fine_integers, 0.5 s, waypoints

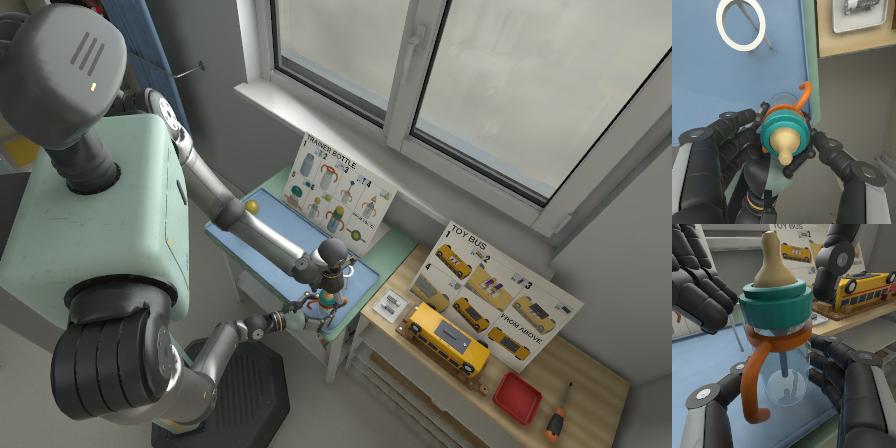R 427 47 53, 96 18 -21, 18 -98 0, 51, tips 0 -35 145, 23 33 146, 0 33 147, -23 33 146. L 431 50 131, 0 0 -100, 37 -93 0, 64, tips 0 42 145, 23 -40 147, 0 -40 147, -23 -40 147. Base. Camera 267 -426 1139, 20 58 -79, 97 -24 7
42678,4741,5272,-23490,-2127,-18935,5100,0,-3532,14461,2303,3277,14621,0,3338,14665,-2303,3301,14640,43129,4957,13144,30846,5898,-34,6386,0,4167,14504,2303,-3973,14668,0,-3989,14671,-2303,-3953,14654,0,0,0

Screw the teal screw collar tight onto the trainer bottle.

42663,4768,5318,-23472,-2118,-18944,3684,0,-594,13637,2303,1718,14256,0,1572,14274,-2303,1641,14265,43155,4962,13125,28542,13122,15,6352,0,4122,14501,2303,-3977,14672,0,-3966,14674,-2303,-4049,14647,4,2,-6
